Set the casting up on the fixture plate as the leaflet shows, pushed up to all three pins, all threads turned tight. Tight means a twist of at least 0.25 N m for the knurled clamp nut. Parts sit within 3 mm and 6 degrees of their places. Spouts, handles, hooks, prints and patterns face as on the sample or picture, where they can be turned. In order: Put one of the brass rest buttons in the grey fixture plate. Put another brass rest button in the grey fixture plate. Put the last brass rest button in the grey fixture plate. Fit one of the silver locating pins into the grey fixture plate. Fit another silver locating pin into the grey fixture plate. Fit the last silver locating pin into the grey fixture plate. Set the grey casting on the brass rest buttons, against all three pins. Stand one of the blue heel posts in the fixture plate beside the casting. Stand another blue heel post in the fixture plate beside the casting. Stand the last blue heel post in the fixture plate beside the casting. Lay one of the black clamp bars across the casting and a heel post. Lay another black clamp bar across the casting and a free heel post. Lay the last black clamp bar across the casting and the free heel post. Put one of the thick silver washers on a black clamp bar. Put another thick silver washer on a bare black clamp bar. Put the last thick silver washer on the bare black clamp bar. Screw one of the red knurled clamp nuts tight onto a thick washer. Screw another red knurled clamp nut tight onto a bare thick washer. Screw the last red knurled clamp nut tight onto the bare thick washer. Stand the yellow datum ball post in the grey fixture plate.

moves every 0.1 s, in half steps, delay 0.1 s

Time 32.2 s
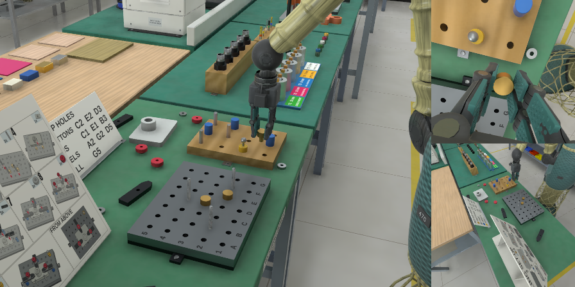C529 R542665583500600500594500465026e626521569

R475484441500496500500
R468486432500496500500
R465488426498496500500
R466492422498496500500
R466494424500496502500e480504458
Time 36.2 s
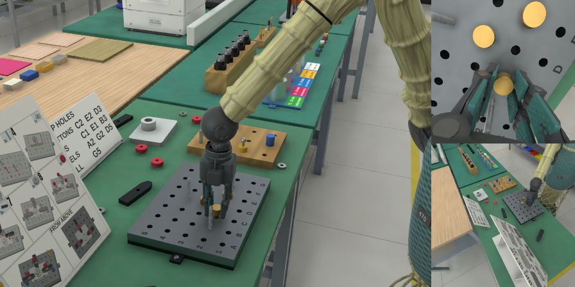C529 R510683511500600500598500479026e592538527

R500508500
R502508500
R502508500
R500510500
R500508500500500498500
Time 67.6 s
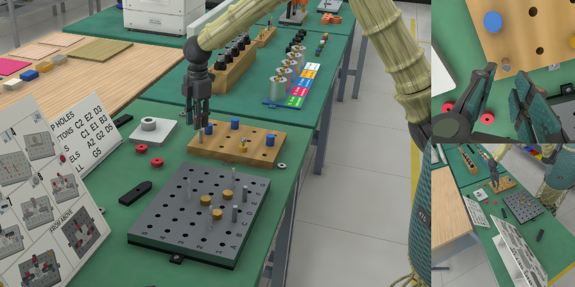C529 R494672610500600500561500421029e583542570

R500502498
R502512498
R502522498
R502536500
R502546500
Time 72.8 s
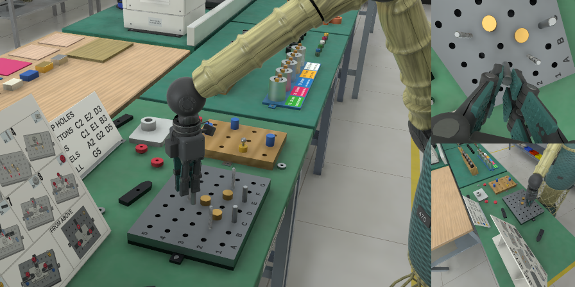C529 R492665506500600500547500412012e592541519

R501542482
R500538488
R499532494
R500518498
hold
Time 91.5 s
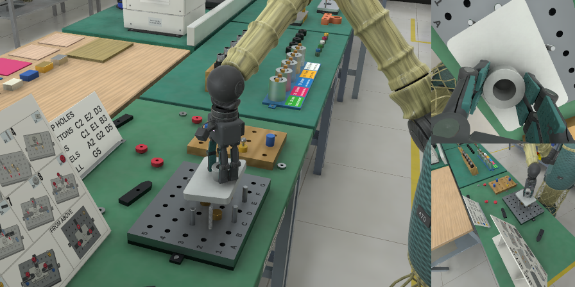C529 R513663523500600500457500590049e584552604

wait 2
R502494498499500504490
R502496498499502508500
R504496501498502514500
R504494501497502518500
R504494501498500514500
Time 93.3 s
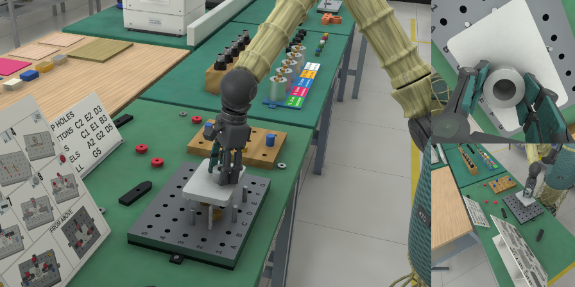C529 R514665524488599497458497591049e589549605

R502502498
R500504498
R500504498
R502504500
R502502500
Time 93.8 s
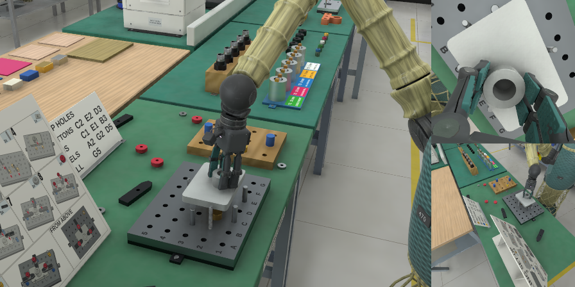C529 R514668524488599497458497591049e587550604

R502502500
R500504498
R502504498
R502504498
R502504500
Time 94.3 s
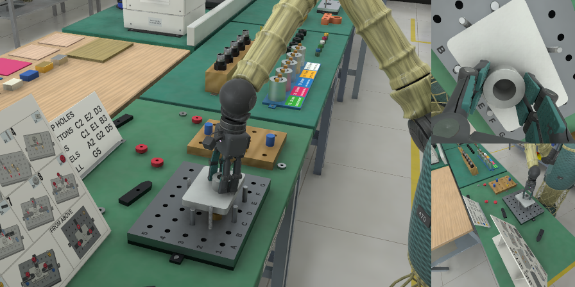C529 R514671524488599497458497591049e586550604

R500504500
R500502500
R502502498
R502502498
R502504500
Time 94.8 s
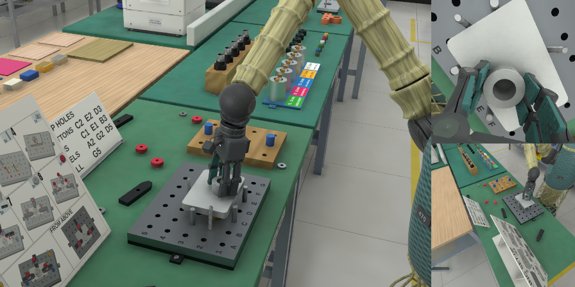C529 R514674524488599497458497591049e585551603

R500504500
R500504500
R502502498
R502504498
R502502498
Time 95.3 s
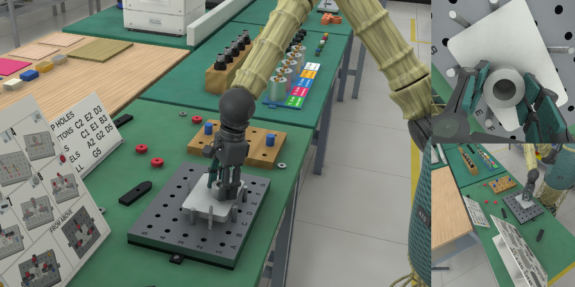C529 R513677524488599497458497591049e583552602

R505500497
R505500495
R505500493
R505500495
hold
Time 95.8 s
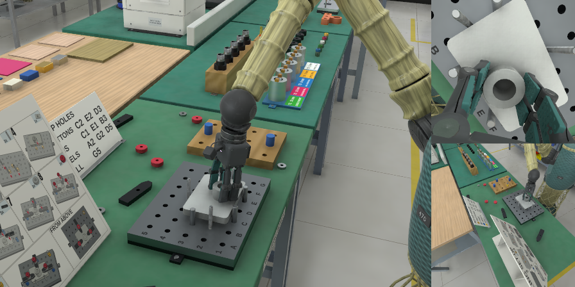C529 R514677523488599497458497591049e583551601

R502500498
hold
hold
R503500496
hold
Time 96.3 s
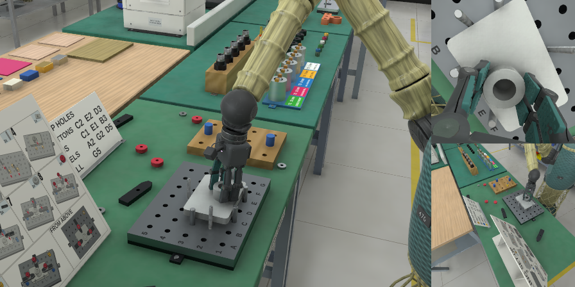C529 R514677523488599497458497591049e583551601

hold
hold
R500494498
hold
hold
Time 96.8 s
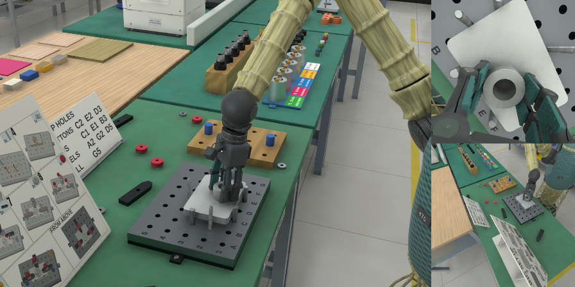C529 R514677522488599497458497591049e583551601

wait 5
R502500498500500500514
R502502498
R502504498
hold
hold
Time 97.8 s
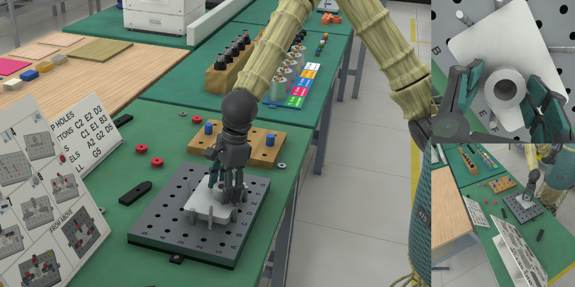C529 R515678522488599497458497591063e583551600

hold
hold
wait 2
R500492498
R500482498
R502472500501500496500
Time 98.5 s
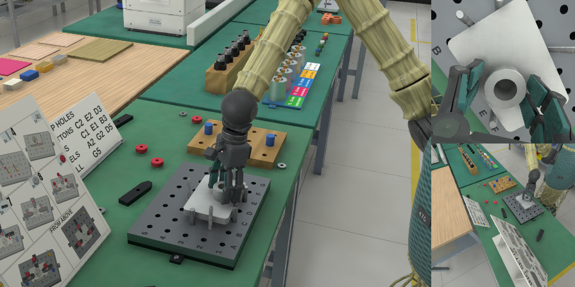C529 R515677522488599497458497591064e583551600

R503466505501500494500
R504468513501500492500
R509474522501502492500
R515480531502506490500
R522484542502510490481
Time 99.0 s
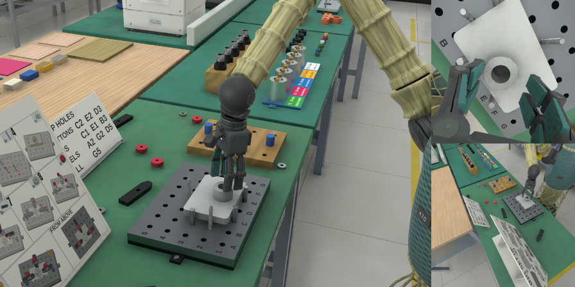C529 R516669526494600498459499591063e586551605

R525486557501518492500
R530488567503528492500
R535492574503534494500
R534494578502534498500
R536496581500536500500
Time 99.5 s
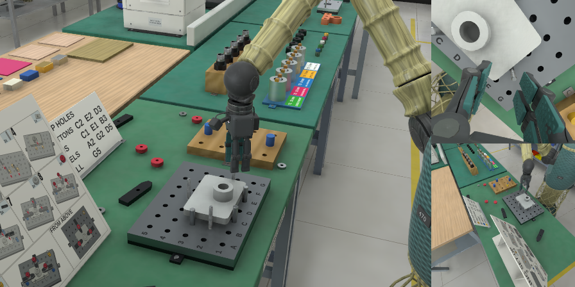C529 R524666543500600500481500598044e597550616

R537498583500536500500
R535500585502536500500
R533502576502534498500
R526502555502526498500
R516500537502516500500
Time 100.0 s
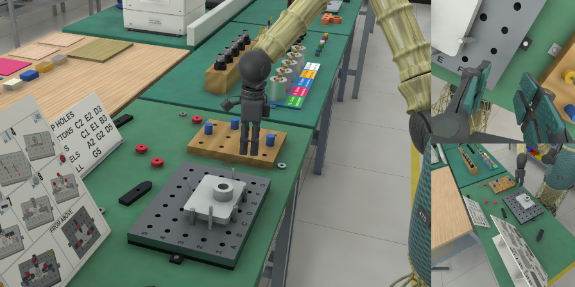C529 R533666565500600499513501599044e614548628

R512500528502512500500
R512500526502512498500e520502513
R514500527502512498500e514536551
R514502528500512500500e511580595
R511504530500512500500e506610614
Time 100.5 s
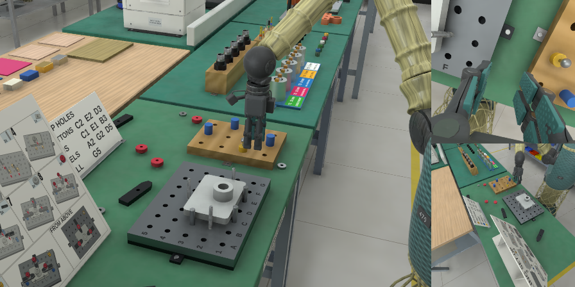C529 R537666572500600500525500597044e621551635

R509502530500512500500e506612602
R510500526502514500500e507604584
R512500524502514500500e507600572
R514502527500512500500e509596560
R513504532500512500500e511602558
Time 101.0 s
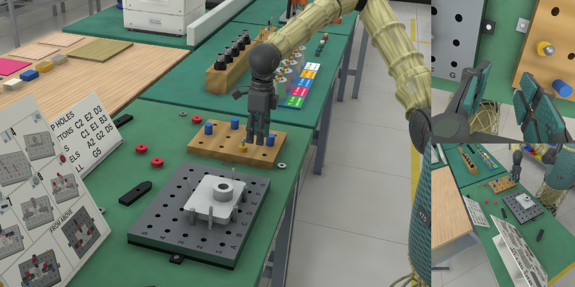C529 R540667580500600500537501593044e624580661

R516504537502516500500e514624563
R520504542502520500500e517636559
R521504546500520498500e518636550
R520504550500522498500e520636540
R524508552502524498500e521642532
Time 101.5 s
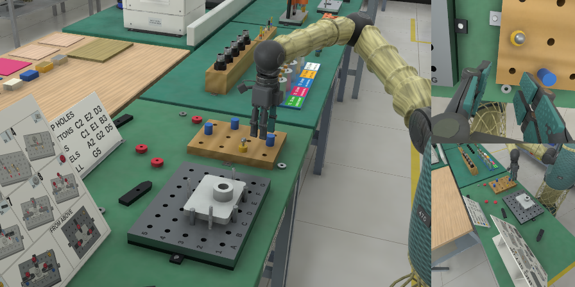C529 R545668592500600499552501585044e628614677

R526510555502524500500e523642522
R525512559502524500500e526636514
R523514556502522498500e527612506
R521518546502516498500e530578503
R517518535502508498500e530548503
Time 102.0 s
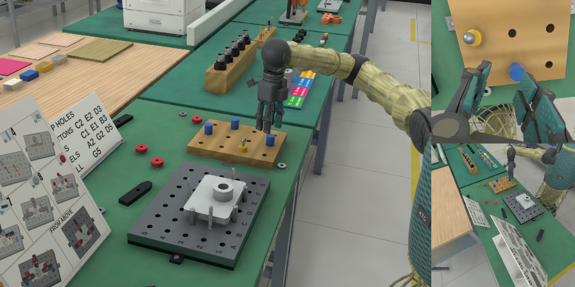C529 R551672608500600499569501572044e636653683

R513518522e522530501
R506518511e512518500
R503510505e508508501
R502502500500500500500e506498501
Re502496500
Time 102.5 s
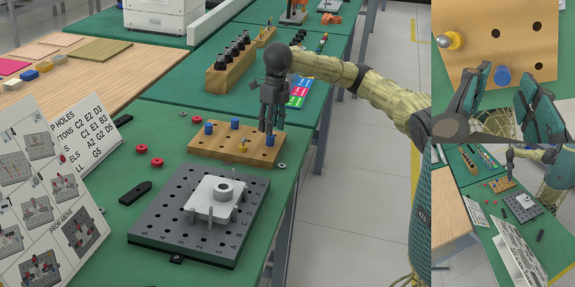C529 R554676613500600500571500571044e641662683

hold
R498500498
R501508496
R503520494502500500500
R503532496e512500502
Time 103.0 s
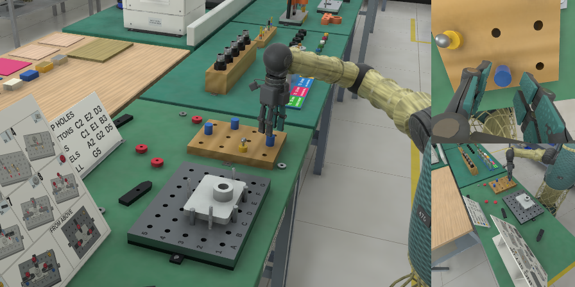C529 R554677612500600500571500571044e641661683

R500538498e516496503
R500534498e514498502
R500522498e510500502
R500510498
hold
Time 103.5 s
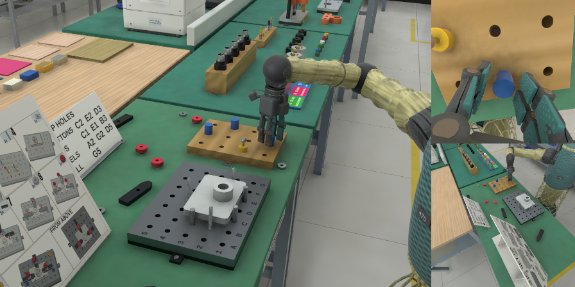C529 R554686612500600501571500571045e644661683

hold
R500500498500500500474
hold
hold
hold
hold
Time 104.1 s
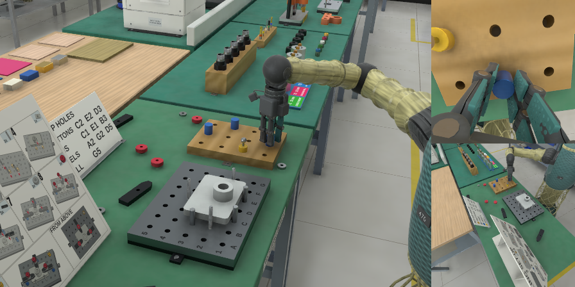C529 R554686612500600501571500571025e645661683

hold
R500498500500500500504
hold
R500492498
R500480498
R500470498
R501462496
R497460493
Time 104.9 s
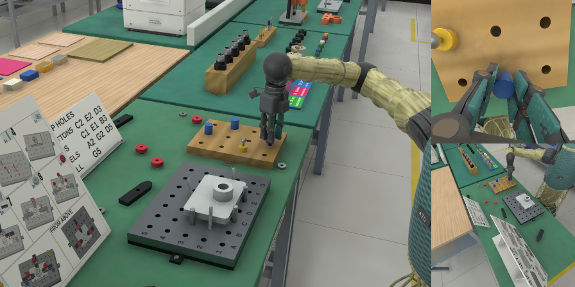C529 R554682612500600500571500571025e644660683

R492466485500502500500
R488474476500506500500
R483478465500514500500
R479482456500520500500
R474484445500524500500
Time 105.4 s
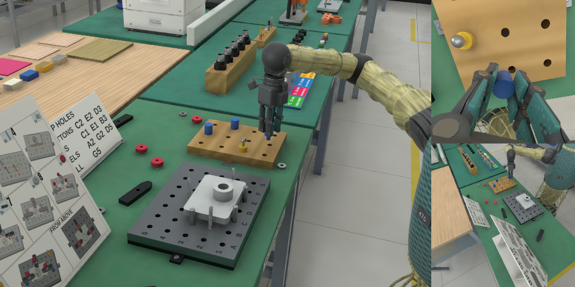C529 R551674607500600500575500567025e638650683

R469488438500528500500
R466490434500532500500
R465494430498534502500
R465496428498536502500
R463498425500536502500
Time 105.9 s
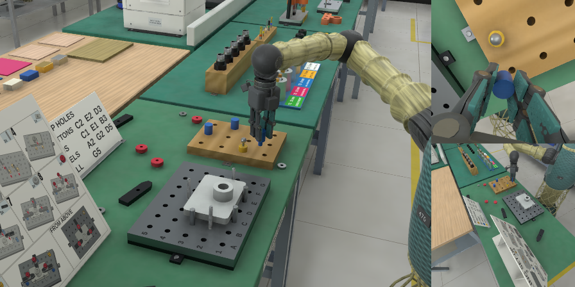C529 R543671591501600501590499544025e623628678

R461500425500536502500
R461502425500536502500
R463504427498534502500
R464506432498534502500
R469510438498530502500
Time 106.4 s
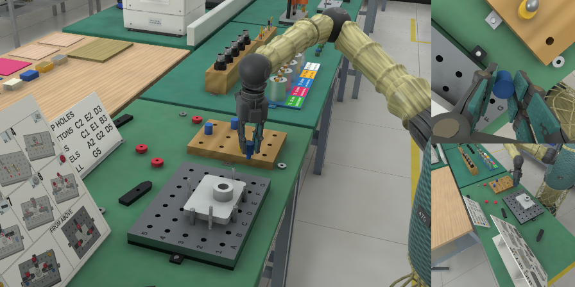C529 R533672571500600501599499512025e605607666

R474512447500526502500e452470460
R478516458500518500500
R483520467498510500500
R489520478498504502500
R496518489500502502500
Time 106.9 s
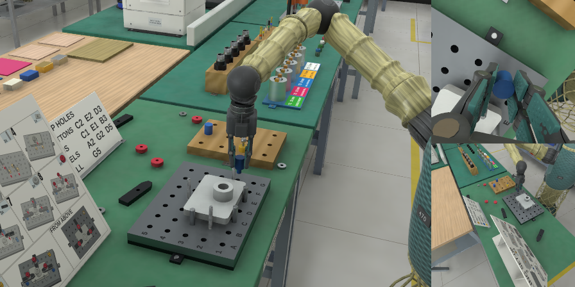C529 R526676558501600501600499492025e592598655

R499510496
hold
hold
hold
R502500498
R502502498
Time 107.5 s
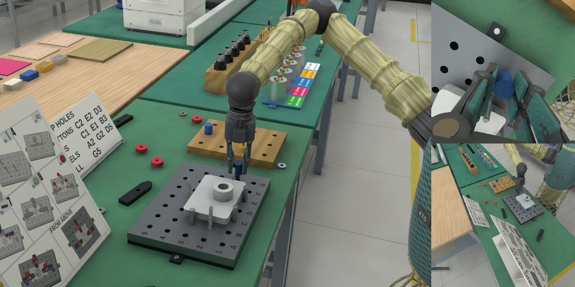C529 R525679556500600500600500491025e590598654

R502504500
R502508500
R500510498
R500510498
R500508500
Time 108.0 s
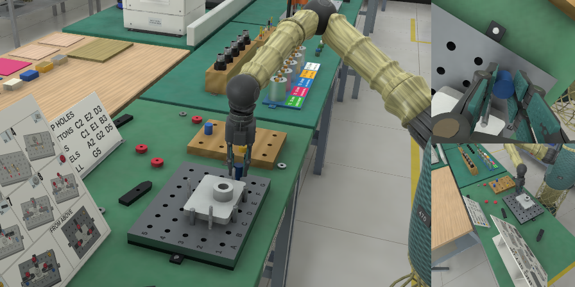C529 R525681556500600500600500491025e590599654

R500508500
R500510500
R500512498
R500510498
R502508500
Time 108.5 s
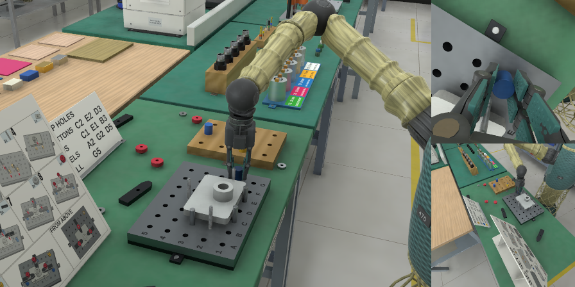C529 R525684556500600500600500491025e589599654

R502506500
hold
hold
R500502498500500500511
R500500498
R500498498
